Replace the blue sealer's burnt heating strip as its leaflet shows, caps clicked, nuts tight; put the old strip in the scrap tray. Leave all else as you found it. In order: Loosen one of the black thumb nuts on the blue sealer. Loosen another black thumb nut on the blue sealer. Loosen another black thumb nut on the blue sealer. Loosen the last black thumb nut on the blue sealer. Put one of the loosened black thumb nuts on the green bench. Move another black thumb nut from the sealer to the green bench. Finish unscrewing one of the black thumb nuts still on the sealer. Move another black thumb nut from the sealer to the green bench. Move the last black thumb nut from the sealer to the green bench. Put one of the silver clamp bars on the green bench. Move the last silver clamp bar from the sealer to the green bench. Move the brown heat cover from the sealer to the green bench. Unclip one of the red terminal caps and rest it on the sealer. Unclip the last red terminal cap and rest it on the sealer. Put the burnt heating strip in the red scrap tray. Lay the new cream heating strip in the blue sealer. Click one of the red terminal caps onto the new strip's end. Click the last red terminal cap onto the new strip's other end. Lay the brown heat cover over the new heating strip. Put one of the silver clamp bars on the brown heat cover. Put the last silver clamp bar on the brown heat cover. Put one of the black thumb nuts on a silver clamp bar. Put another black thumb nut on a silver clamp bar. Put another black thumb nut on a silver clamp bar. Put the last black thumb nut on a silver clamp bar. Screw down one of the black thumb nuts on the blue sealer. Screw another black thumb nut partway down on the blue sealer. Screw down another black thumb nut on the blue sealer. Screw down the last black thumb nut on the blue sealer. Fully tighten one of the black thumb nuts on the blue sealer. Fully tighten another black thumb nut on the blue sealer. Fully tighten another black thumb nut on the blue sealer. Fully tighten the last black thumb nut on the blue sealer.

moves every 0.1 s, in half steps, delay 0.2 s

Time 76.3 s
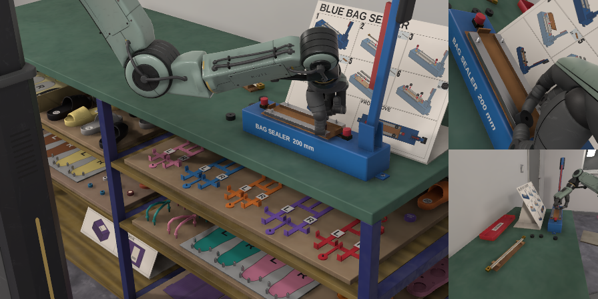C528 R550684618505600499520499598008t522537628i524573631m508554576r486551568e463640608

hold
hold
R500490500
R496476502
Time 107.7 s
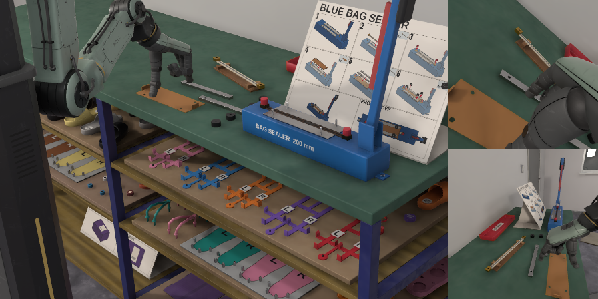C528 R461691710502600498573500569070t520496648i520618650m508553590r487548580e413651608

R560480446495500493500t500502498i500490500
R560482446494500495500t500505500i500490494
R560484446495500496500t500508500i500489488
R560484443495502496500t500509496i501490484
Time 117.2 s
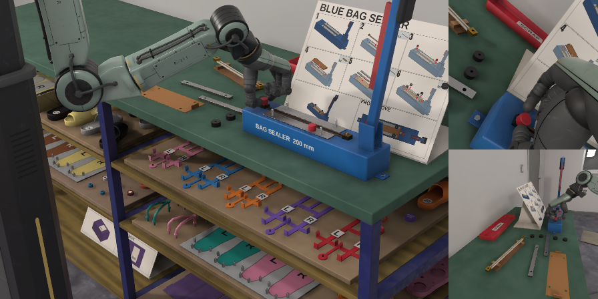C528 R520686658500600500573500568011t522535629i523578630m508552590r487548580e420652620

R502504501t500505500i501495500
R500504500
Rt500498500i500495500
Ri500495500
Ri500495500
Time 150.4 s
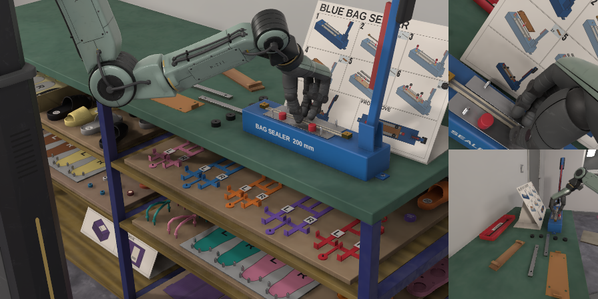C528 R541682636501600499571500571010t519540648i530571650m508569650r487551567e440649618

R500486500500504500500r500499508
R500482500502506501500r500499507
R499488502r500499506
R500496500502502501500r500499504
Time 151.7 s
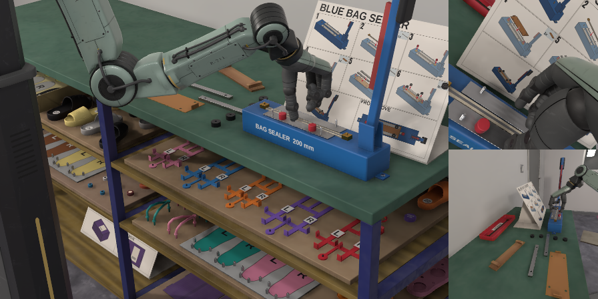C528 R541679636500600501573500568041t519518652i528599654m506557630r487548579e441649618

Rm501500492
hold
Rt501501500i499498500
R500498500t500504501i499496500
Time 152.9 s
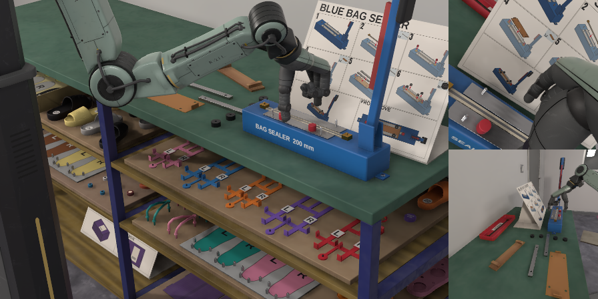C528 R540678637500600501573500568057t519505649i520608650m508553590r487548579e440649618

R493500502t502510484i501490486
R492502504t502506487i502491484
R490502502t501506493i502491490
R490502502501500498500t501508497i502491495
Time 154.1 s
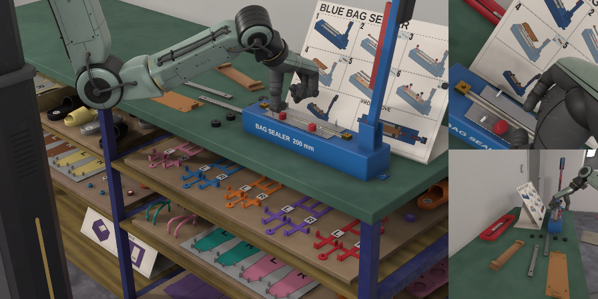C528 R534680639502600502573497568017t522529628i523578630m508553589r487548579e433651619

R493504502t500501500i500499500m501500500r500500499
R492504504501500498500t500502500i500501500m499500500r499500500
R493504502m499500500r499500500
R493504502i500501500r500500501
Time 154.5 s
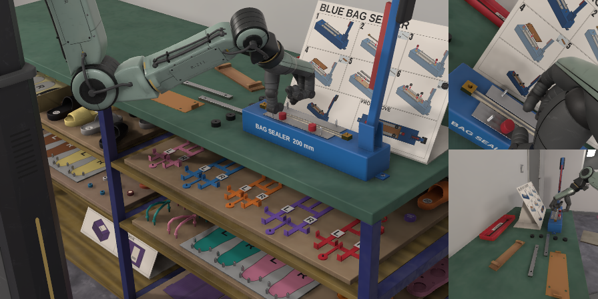C528 R532681639503600503573496568014t522532629i523579631m508553590r487548580e430651619

R496504502
R496504502m501500500
R497504500
R497504500
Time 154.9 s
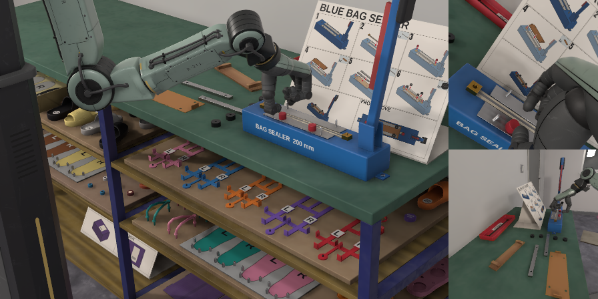C528 R531681640503600503573495568013t522534629i523579631m507552589r486548580e428651619

R499504502501500498500
hold
R500502500
hold
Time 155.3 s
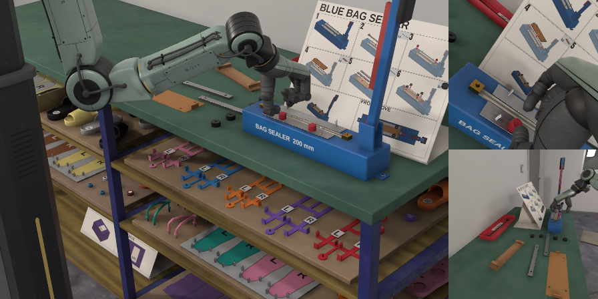C528 R530682640504600503573495568013t522534629i523579630m508553590r487548580e427652619

hold
hold
R498508499
R498518499
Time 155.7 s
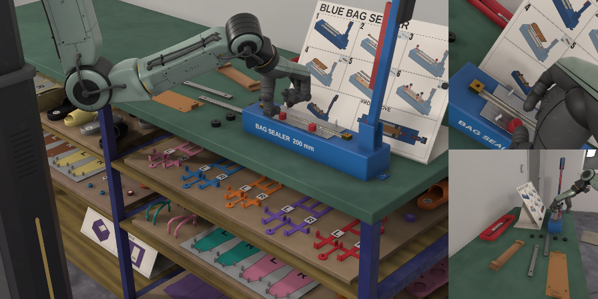C528 R530683640504600504573495568013t522534629i523579630m508553590r487548580e427652619

R500518500
R500514500t500501500i500498500
R499510502t500505500i500495500
hold
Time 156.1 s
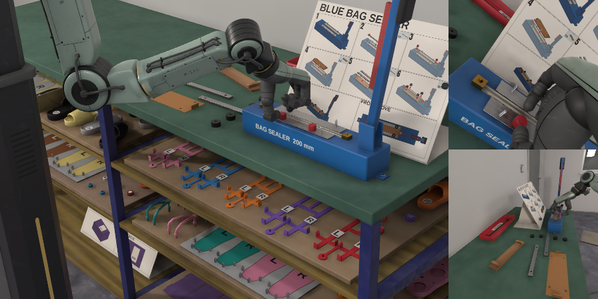C528 R530686640504600504573495568013t522534629i523579630m508553590r487548580e426652619

Ri501495500
R500500500i501495500
Ri501495500
Rt500498499i500499499r500500499
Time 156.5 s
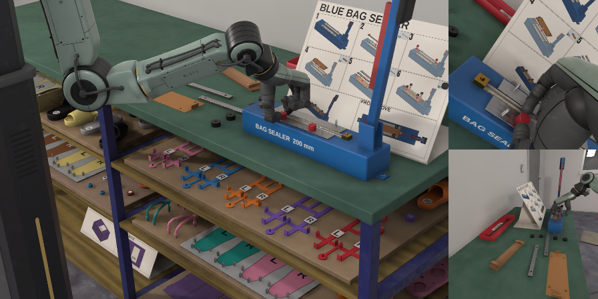C528 R530687640504600504573495568006t522538629i524574631m508552589r487548580e426652619

Rt500503497i500497497m500500498r500500497
Rt501507496i501494496m500499496r500500496
Rt501509496i501492496r500500496
Rt501509497i501491497m500500496r500500496
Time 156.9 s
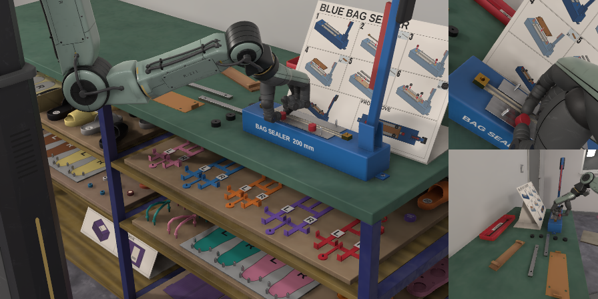C528 R530687640504600504573495568005t522538628i524571629m508553588r487548578e426652619

R500496500m500500496r500500497
R500492500t501509497m500500496r500500497
R500484500i502491496m500500496r500501497
R497478503t501510496m500500496r500501497
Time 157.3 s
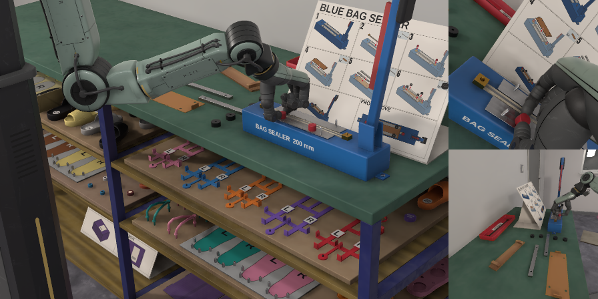C528 R530686640504600504573495568003t522539628i524570630m508552583r487548574e426652619

R489470520
R479464542m500501497r500501497
R465474565
R458492577
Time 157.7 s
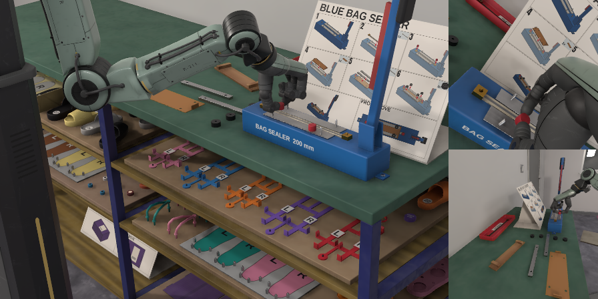C528 R529682642504600504573494568003t522539628i525570630m508552579r487549571e426652619

R466516560m500501498r500502499
R481532536
R493526515
R500510503
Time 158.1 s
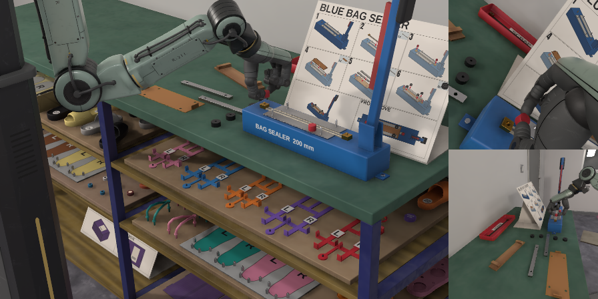C528 R521681657504600503573495568004t522539628i525570630m508554576r486551568e420652620

R501502498
hold
hold
R500502500
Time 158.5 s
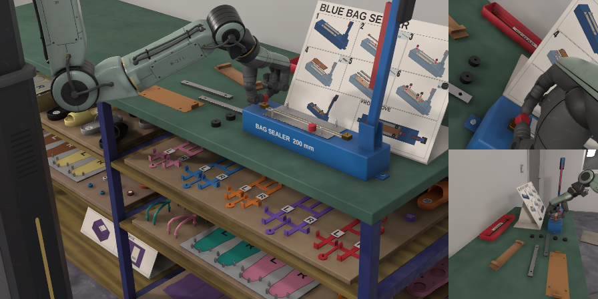C528 R521683658504600504573495568004t522539628i525570630m508554575r486552568e418652620

R500504500
R500506500
R500506500
R499506502
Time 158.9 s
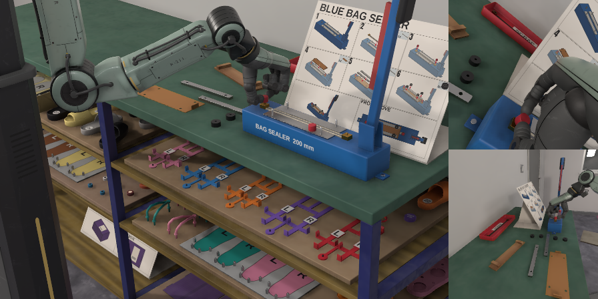C528 R521684658504600504573495568004t522539628i525570630m508554575r486552568e418652620

R500504500
R500502500
hold
hold
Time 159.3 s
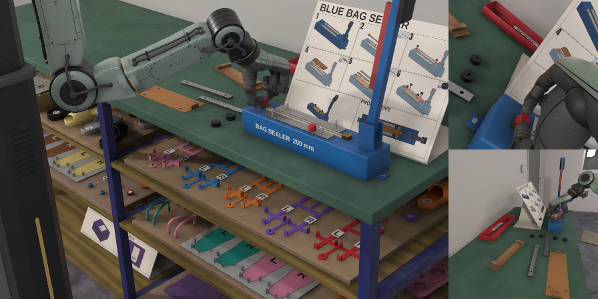C528 R521685658504600504573495568004t522539628i525570630m508554575r486552568e418652620

R500508500t503517492i503484491m500500502r500499501
R500516500t505527485i505475483
R500524500t505530482i506473481m500500501
R500532500t505531482r500500499
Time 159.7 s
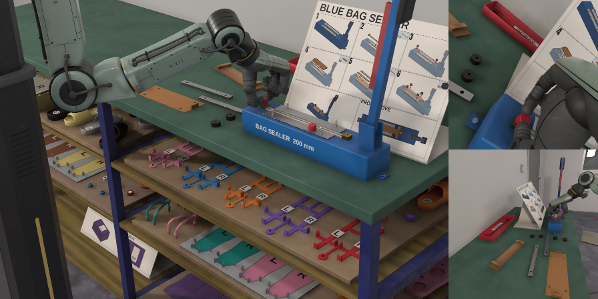C528 R521685658504600504573494568004t522539628i524570630m508554576r486552568e418652620

R500542500t504531482i506472481m500500499
R500548500
R499550502
R497544500
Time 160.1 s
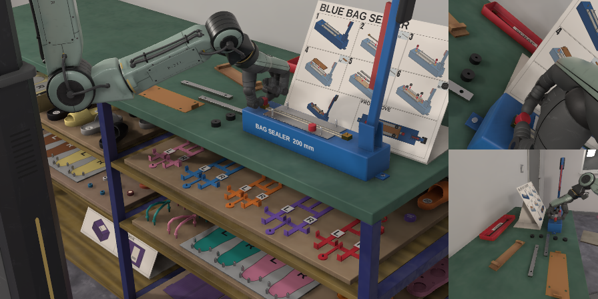C528 R521686658506600505573493568004t523539627i525570629m508554577r486551568e417652620

R497528500t505529486i506473484
R497516500
R497506500
R497498500
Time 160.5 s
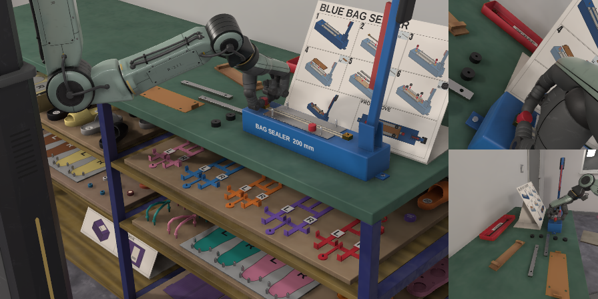C528 R521687658506600505573493568002t522540626i525570628m508554576r486551567e417652620

R499492502t505529483i506472481
R499490502
hold
hold
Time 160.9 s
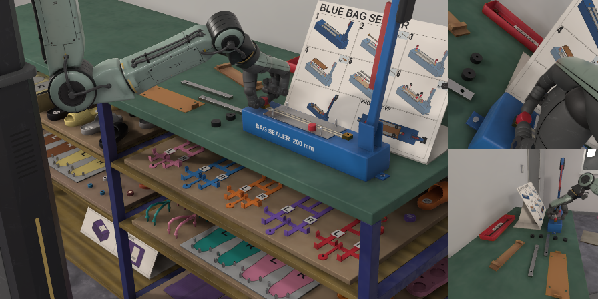C528 R521686658504600504573494568002t521541628i524570630m508554576r487551567e417652620

R499494502t504523486i504478485
R500496500t501508496i501491496
Rt500499500i499500500
hold
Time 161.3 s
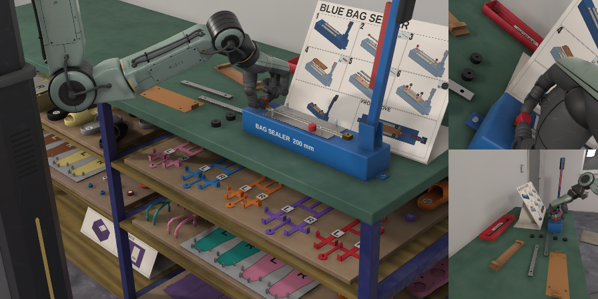C528 R521686658504600504573494568002t521540628i525570631m508554576r487551567e417652620

Ri500501500
R500500500t501500499
R500498500t501498499i500503499
R500496500t501494500i499508499m500499504r500499503
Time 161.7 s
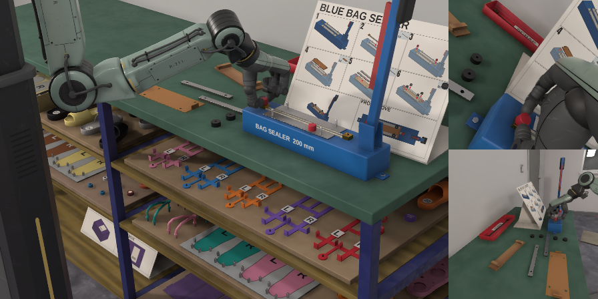C528 R521686658504600504573495568006t520538629i524571631m508554576r486551567e417652620

R500486500t501494500i499508499m500499508r500498507
R503476497t501499500i500503500m500498509r500498509
R511464483495500496500t501499500i500501500m499500507r500498507
R525458466489500491500t501501500m499500505r500499505
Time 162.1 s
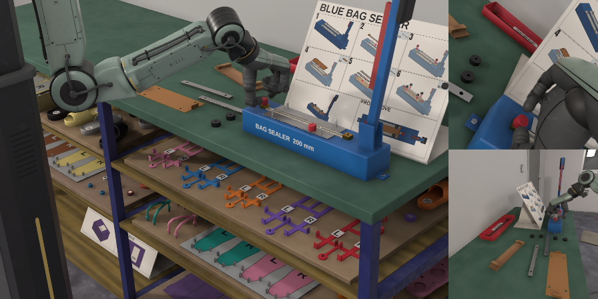C528 R521684658504600504573495568015t521532629i523579630m508553582r487549572e418652620

R543464444486500489500m500501504r500500503
R554478428486500486500t500501500
R560490420484500485500
R560500420483500486500
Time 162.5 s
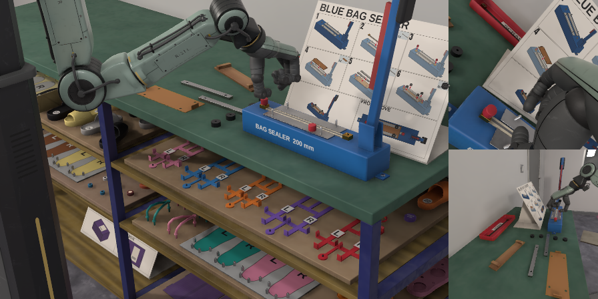C528 R528676648511599496573495569014t523533629i523579630m508553589r487548579e423652620

R559510422481500485500
R555522426483500483500
R540532445486500486500
R522536466490500490500
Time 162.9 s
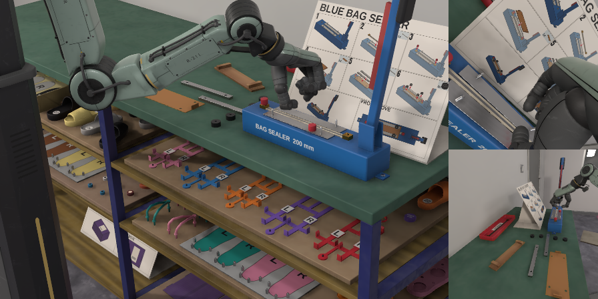C528 R542676630522596484572495569014t522533629i523579630m508553589r487549579e429651619

R509524486494500495500
R501510498
hold
hold
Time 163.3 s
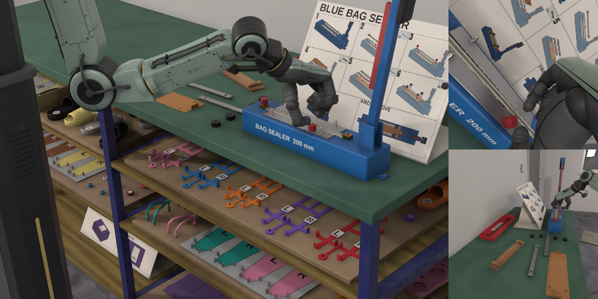C528 R546682623528594478571495570014t522533629i523579630m508553589r487549579e430651619

hold
R500508500
R498518499
R498520499
R500514500t500502500i500499500
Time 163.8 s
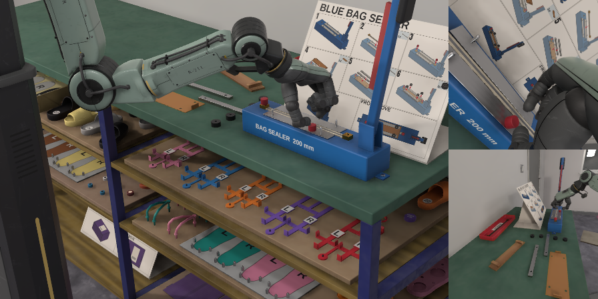C528 R546683623528593478572495570014t522533629i523579630m508553589r487549579e429651619

R500508500t500505500i500495500
R499504502
Ri501495500
R500500500i501495500
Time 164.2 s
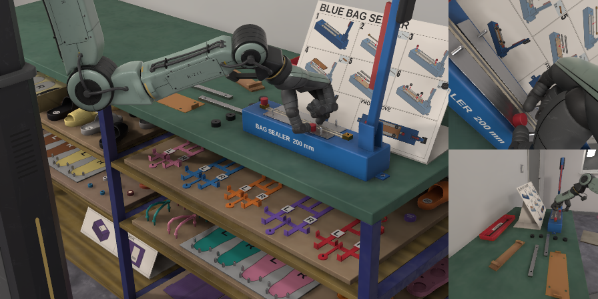C528 R546686623528593478571496570011t522535629i523578630m508553589r487549579e429651619

Rt500501500i501495500
Rt500497500i499500500
Rt500502498i500498498m500500499r500500499
Rt501507496i501494496m500499496r500500496
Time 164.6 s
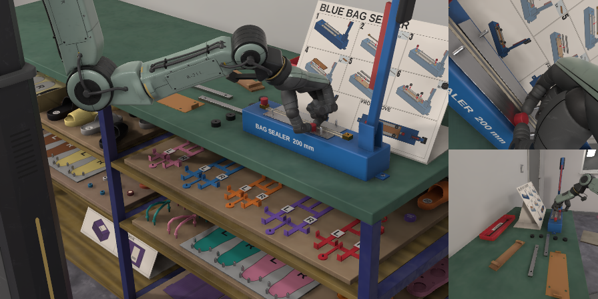C528 R546686623528593478571495570006t522538629i524572631m508553589r487549579e428651619

Rt501509496i502491495
Rm500500496r500500496
R500496500t501508498i502491497m500500496r500500497
R500492500m500500496r500500497
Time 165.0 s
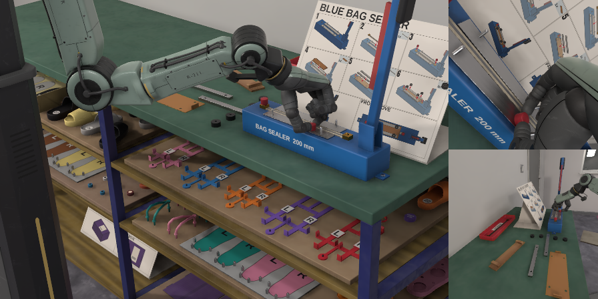C528 R546686623528593478572495570003t522539627i524571629m508552586r487549576e428651619

R500484500t501509497m500500496r500501497
R504478498i501491496m500500496r500501497
R520470488
R540464476m500500497r500501497
